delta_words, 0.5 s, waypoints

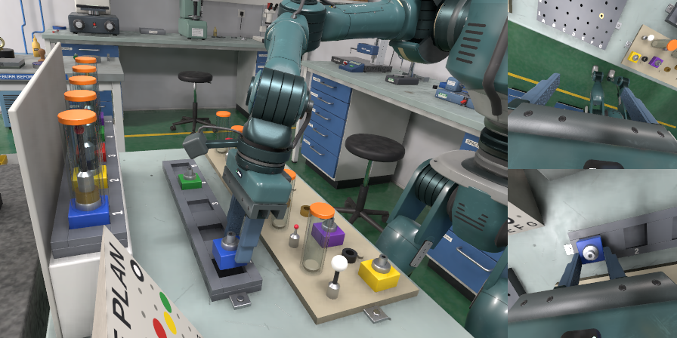R 3 305 406, -16 98 -7, -37 0 93, 39. L 337 54 262, 0 100 0, -51 0 86, 110. Base. Camera 1213, 4 42 91, 100 -8 0

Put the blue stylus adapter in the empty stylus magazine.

R down 8 tipaway 0 close 6 L right 0
